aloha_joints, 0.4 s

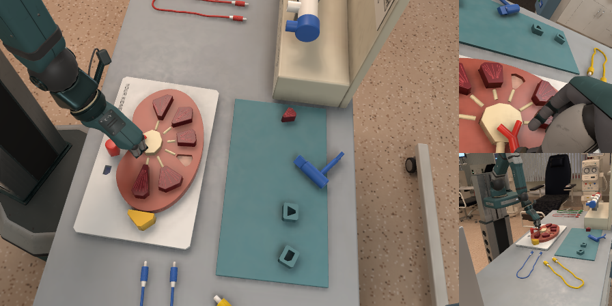R joints 1 35 137 -22 15, 462 14 930, -10 16 -98, 96 -23 -14, 15, tips 15 25 124, 15 66 126, 7 44 74. Torso joints 752. Camera 779 -253 1664, -15 42 -90, 90 44 5
[0.023, 0.602, 2.399, -0.384, 0.265, 0.16, 0.015, 0.025, 0.124, 0.015, 0.066, 0.126, 0.007, 0.044, 0.074, 0.752]

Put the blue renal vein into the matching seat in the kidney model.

[-0.045, 0.711, 2.149, -0.327, 0.370, 0.09, 0.015, 0.029, 0.124, 0.015, 0.062, 0.125, 0.007, 0.044, 0.074, 0.752]
